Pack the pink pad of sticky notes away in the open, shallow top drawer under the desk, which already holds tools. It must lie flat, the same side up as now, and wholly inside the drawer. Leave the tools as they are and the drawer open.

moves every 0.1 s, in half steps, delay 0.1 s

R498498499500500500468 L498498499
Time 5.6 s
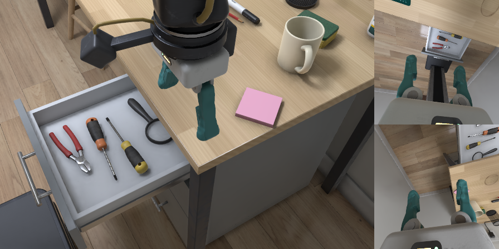C552 R502588324500600500449500586072e435497309 L448588430500600500551500414072e388498396

R505504508500506496500
R515516521503516488500
R528530539504528479500
R539542555507540471500
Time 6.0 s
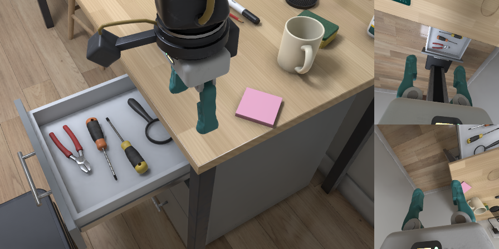C552 R506592328508600501459502591040e437498311 L448588430500600500551500414072e388498396

R545548564511546467500
R547548565518546469500
R545548567523544467500
R545548567528544468500
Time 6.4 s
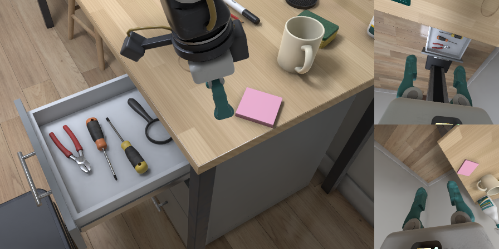C552 R516603342531595505492497600040e442503320 L448588430500600500551500414072e388498396

R545546564533542471500
R545544564538538474500
R544544566543536477500
R542544564544536478500
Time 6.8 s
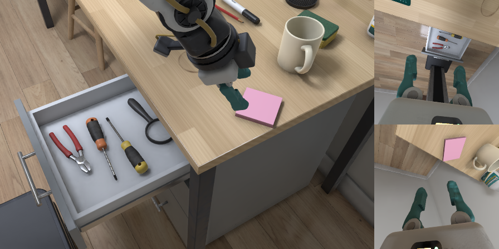C552 R526613356550585517518470594040e449512328 L448588430500600500551500414072e388498396

R541544562547532482500
R540544561552526488500
R537540557556524490500
R535538553557524491500
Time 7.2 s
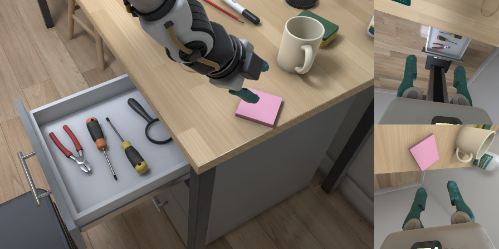C552 R535623369562571533532438572040e460525325 L448588430500600500551500414072e388498396

R533542552555520495500
R532548551553516498500
R527546540547512501500
R521536527537508502500
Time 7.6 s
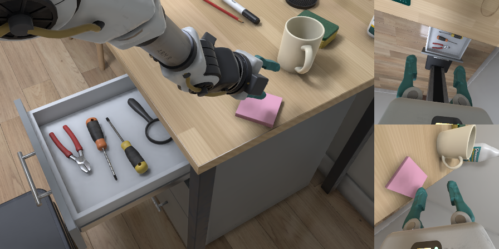C552 R542633380568555548539417540040e470547316 L448588430500600500551500414072e388498396

R512520515523504501500
hold
R497498501504500498500
hold
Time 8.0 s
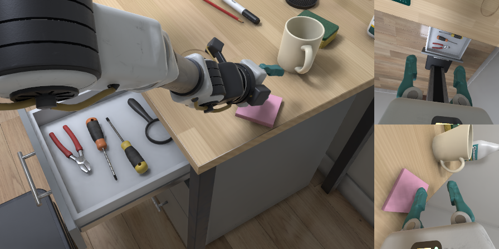C552 R543636382569550552540414530040e472554313 L448588430500600500551500414072e388498396

hold
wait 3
R497496498
hold
hold
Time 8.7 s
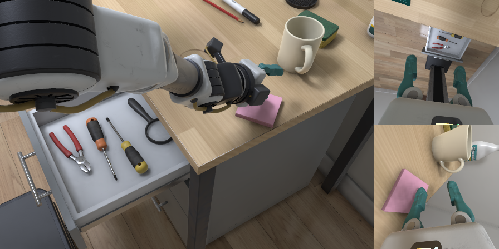C552 R543636382569550552540413530040e472554312 L448588430500600500551500414072e388498396

hold
R498510503
R498532506500498500500
R498534503
R497520501
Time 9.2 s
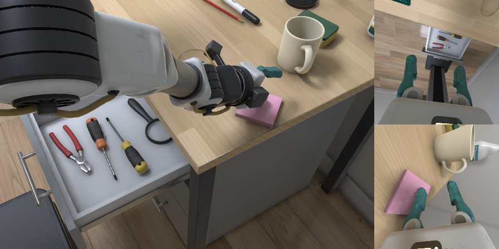C552 R543641383569550553540413530040e472559313 L448588430500600500551500414072e388498396

R490508496500504500500
R479506492499508502500
R457506485499518502500
R435504475499528502500
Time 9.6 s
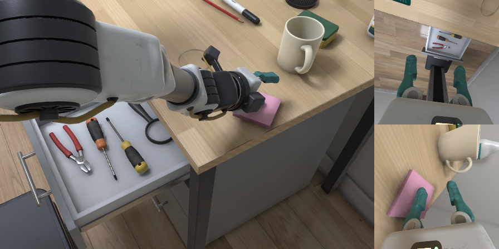C552 R541641382571550549541413528039e472556314 L448588430500600500551500414072e388498396

R424504466499536502500
R421504464500538500500
R421502464500540500500
R420502466499540502500
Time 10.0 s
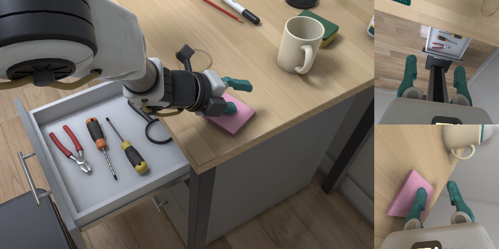C552 R525641375581549530547413517039e471550317 L448588430500600500551500414072e388498396

R422502467499538502500
R428502468500534500500
R442502473498528499500
R455502478497522501500
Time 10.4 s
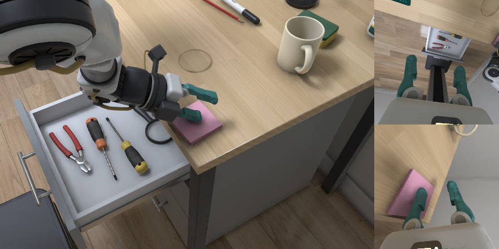C552 R509641368586550509550413505039e470550320 L448588430500600500551500414072e388498396

R473502487499514502500
R487502494500508500500
hold
hold
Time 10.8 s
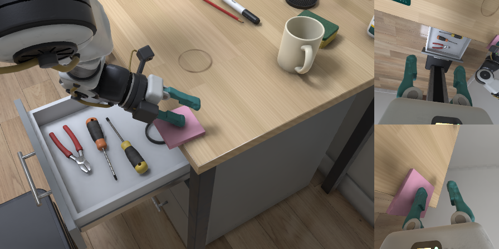C552 R505641366587550501550413501039e470551321 L448588430500600500551500414072e388498396

R497490498
R493484496500498500500
R481484488500488496500
R464488482501478491500
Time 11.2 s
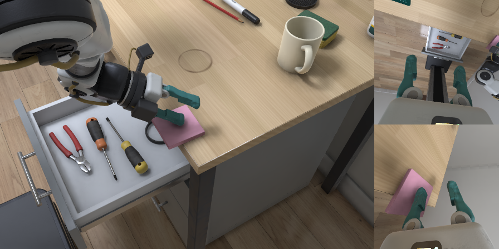C552 R504639366587550503550413502040e470549320 L448588430500600500551500414072e388498396

R453492477503472488500
R448500477504468486500
R452506479502468485500
R459514483502468485500
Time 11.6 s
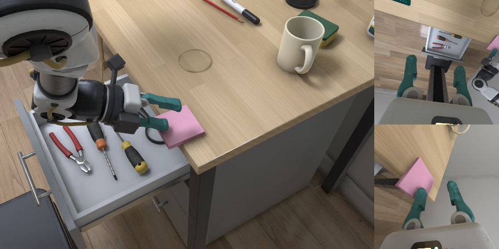C552 R494639361588542523540409510040e470548319 L448588430500600500551500414072e388498396

R471532489504472486500
R486546496507476485500
R504546505508482484500
R519534512507488485500
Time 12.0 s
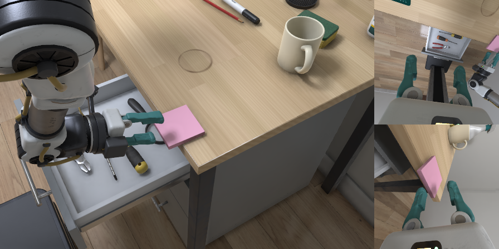C552 R489646360586531541528405513040e470559321 L448588430500600500551500414072e388498396

R526518514506492487500
R525502513504498490500
R515496507
R505496503501500498500
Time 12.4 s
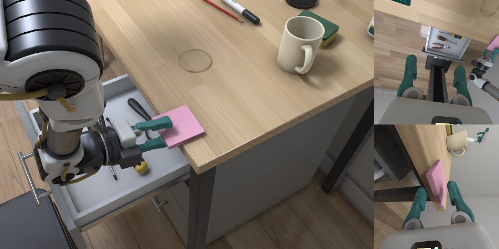C552 R495650363586522546519402510040e469564323 L448588430500600500551500414072e388498396

R500498500
hold
R498498499500500500460
hold
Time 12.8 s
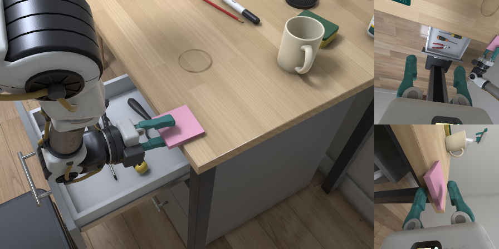C552 R495650363586521546519402510040e469564323 L448588430500600500551500414072e388498396

hold
hold
hold
hold
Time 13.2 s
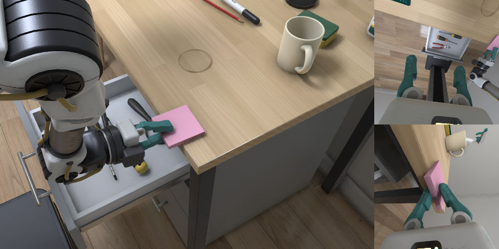C552 R495650363586521546519402510009e469564323 L448588430500600500551500414072e388498396

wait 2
R492484495
R477470492499500502500
R445476489494498510500
R415494489490494520500
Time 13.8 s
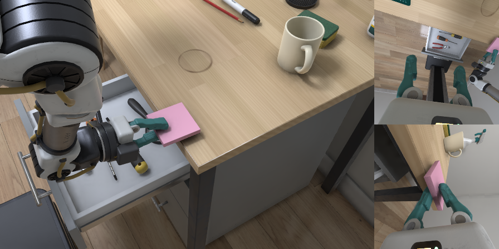C552 R489646362585525546522403512009e470559322 L448588430500600500551500414072e388498396

R405516492488494523500
R413536499487496525500
R426556505484496530500
R437568510482498531500
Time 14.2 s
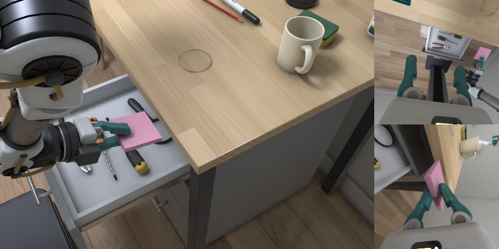C552 R471653361577545545539411523009e469561324 L448588430500600500551500414072e388498396

R444576514480500532500
R444578514481500533500
R445576512481498533500
R449574510481498533500
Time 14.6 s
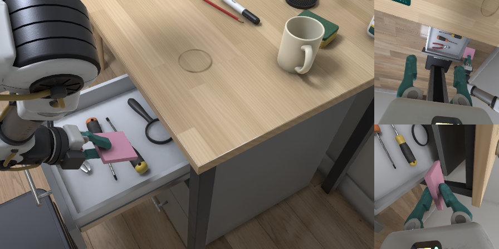C552 R460670364563568537558426535009e467569327 L448588430500600500551500414072e388498396

R455576507484500530500
R462578504487500525500
R473582502491500518500
R481580500494500510500
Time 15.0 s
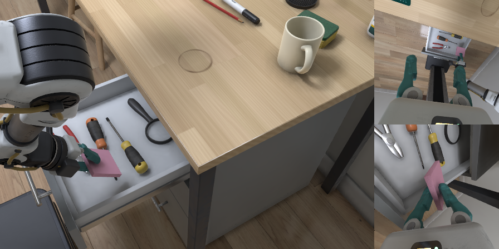C552 R452688366550581530570442541009e463579330 L448588430500600500551500414072e388498396

R488566497496500507500
R492544495
R495522497
R498506499499500502500
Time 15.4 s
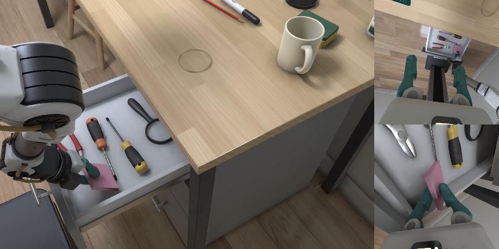C552 R450699365548583528572445542009e459587330 L448588430500600500551500414072e388498396

hold
hold
hold
Re494490520
Re489486533
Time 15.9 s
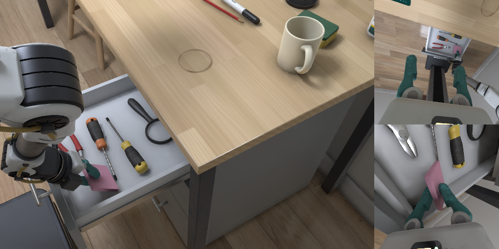C552 R450699365547584527572446543009e459586332 L448588430500600500551500414072e388498396

Re488486535
R499502497
R500506493 L498498499
R501508491
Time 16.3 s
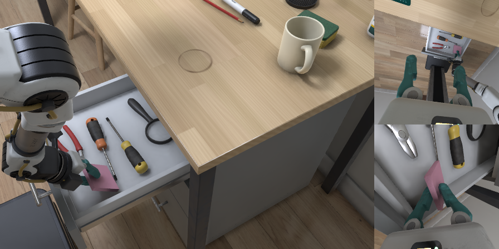C552 R450699365547584527572446543009e457585336 L448588430500600500551500414072e388498396

R499508494
R498508499
R498508499
R498510499
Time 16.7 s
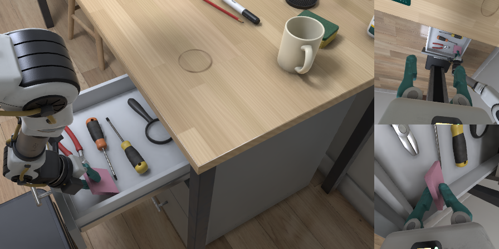C552 R450701364547584527572446543009e456587336 L448588430500600500551500414072e388498396

R498510499
R498510499
R501510498
R498510499
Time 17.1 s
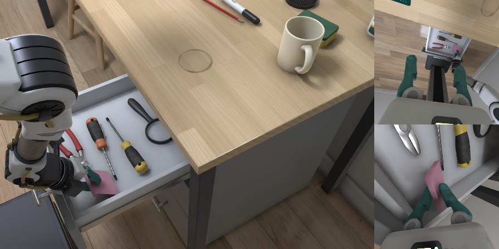C552 R450704364547584527572446543009e455589335 L448588430500600500551500414072e388498396

R498508499
R498508499
R500498500
hold
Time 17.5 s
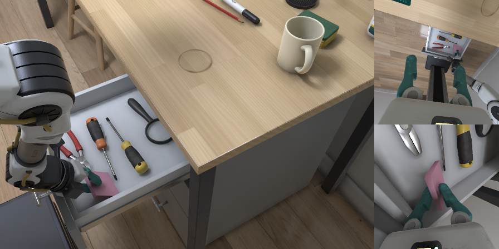C552 R450705364548583528572444542009e454590335 L448588430500600500551500414072e388498396

hold
hold
hold
hold
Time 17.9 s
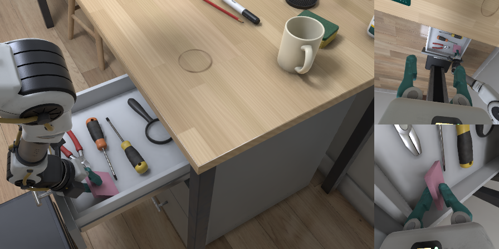C552 R450705364547584527572446543009e455590335 L448588430500600500551500414072e388498396

R498498499500498500511
hold
hold
hold
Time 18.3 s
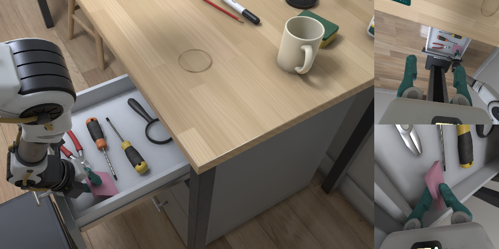C552 R450705364547584528572446543020e455590335 L448588430500600500551500414072e388498396

hold
hold
R500502500501502503504
R497508501497502508500
R496516500491500514512
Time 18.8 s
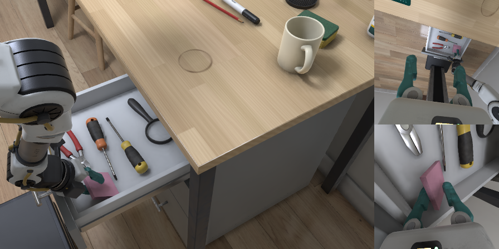C552 R450705364546585527573447543024e455590335 L448588430500600500551500414072e388498396

R496520500485500524500
R497518498485500528514
R498516499488500523500
R498512499490500515513
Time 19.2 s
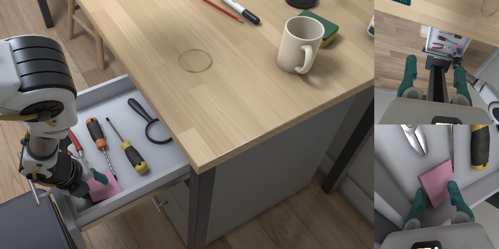C552 R449710364531593519581464547050e455588336 L448588430500600500551500414072e388498396

R498506499494500510500
R500502500497500508510
R502498501
R503496499
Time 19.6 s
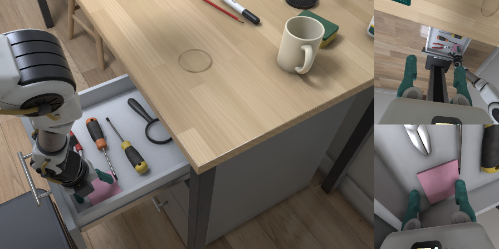C552 R450711364524596515583472548072e455588337 L448588430500600500551500414072e388498396

hold
hold
hold
R500484500
R502464501
